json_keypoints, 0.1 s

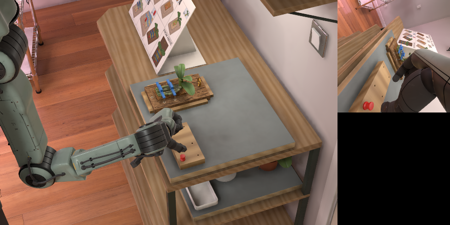R 484 -128 107, 56 -13 -82, 33 94 8, 34, tips 20 19 149, 20 93 150, 8 53 90, -13 48 80. Base. Camera -204 -1039 1372, 41 57 -71, 79 -62 -4
{"arm": {"points": [416.1, -112.4, 204.7, 474.8, -153.1, 104.5, 492.6, -102.1, 108.9], "thumb": [19.6, 19.5, 148.9], "index": [19.9, 92.9, 149.7], "middle": [8.0, 52.6, 89.6], "ring": [-13.5, 48.4, 79.9]}, "base": [0.0, 0.0, 0.000]}

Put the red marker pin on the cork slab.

{"arm": {"points": [404.9, -138.5, 197.1, 463.3, -179.5, 96.9, 481.1, -128.3, 101.1], "thumb": [19.6, 19.5, 149.0], "index": [19.8, 93.0, 149.6], "middle": [8.0, 52.2, 89.6], "ring": [-13.5, 48.4, 79.4]}, "base": [-0.1, 0.0, 0.000]}
